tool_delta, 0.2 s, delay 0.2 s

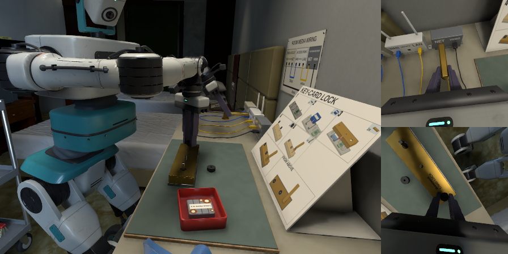R 8 286 738, 0 100 0, -64 0 77, 26. L 185 240 1005, 57 82 -5, -9 0 -100, 21. Base. Camera 344, 1 30 95, 100 -4 0

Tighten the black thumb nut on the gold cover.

R500500500500500521490 L500500500500500500490 B500500500
